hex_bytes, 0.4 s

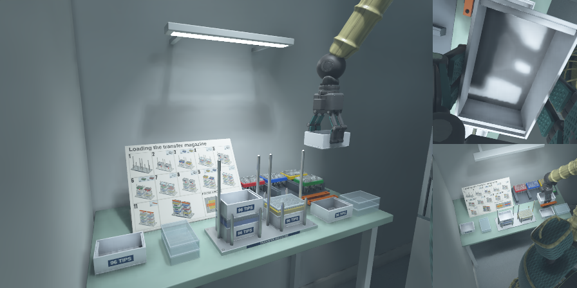R 373 125 799, 0 100 1, 41 0 -91, 81. Base. Camera 423, 0 18 98, 100 0 0

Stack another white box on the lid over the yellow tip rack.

3DC79064980380A8056367FE8007FE
